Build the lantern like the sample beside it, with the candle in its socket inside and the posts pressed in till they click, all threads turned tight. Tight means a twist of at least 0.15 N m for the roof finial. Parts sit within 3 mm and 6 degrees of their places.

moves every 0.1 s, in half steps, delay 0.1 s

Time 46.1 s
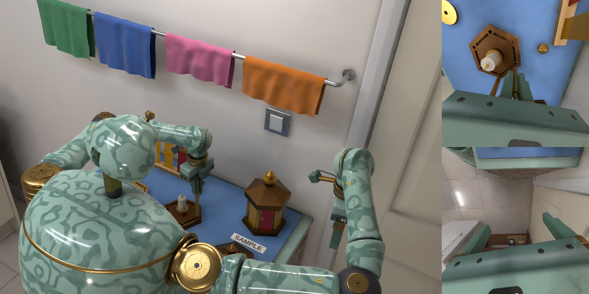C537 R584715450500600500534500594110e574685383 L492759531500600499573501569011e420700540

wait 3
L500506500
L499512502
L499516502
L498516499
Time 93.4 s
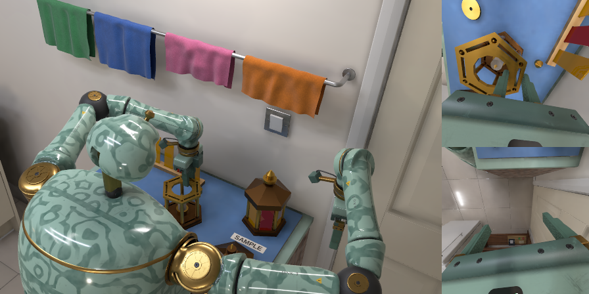C537 R584715450500600500534500594110e574684383 L485751533500600500547500588028e414681540

hold
hold
L500500500
L500496500
L498486499
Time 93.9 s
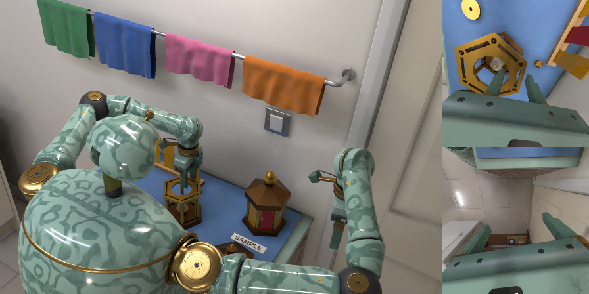C537 R584715450500600500534500594110e574684383 L485751533500600500547500588045e414681540

L499472509
L503458525500502500500
L507458549497504501504
L509470575499504502500
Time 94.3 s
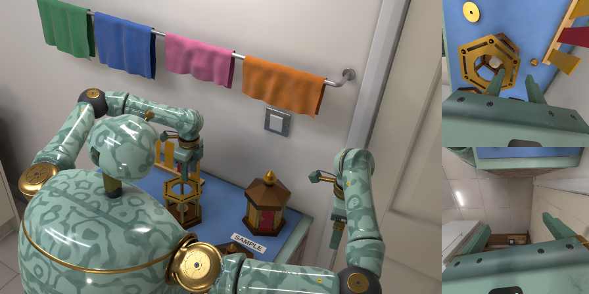C537 R584715450500600500534500594110e574684383 L485744537500600500548500588045e413679540

L511482590500504500500
L511486595500506500500
L509490591500506500503
L510496582500506500500
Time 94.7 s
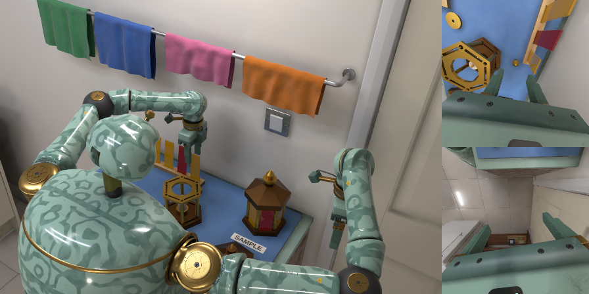C537 R584715450500600500534500594110e574684383 L488740556499600499551501586052e417680539

L506506561
L502514530
L500518507503500499500
L500512500
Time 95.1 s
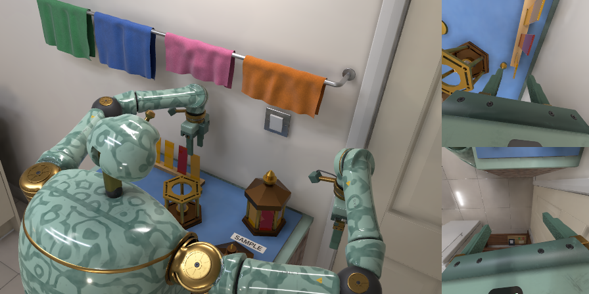C537 R584715451500600500534500594110e574684383 L489742566499600498553502585052e422684538

L498506499
hold
hold
hold
L500520500
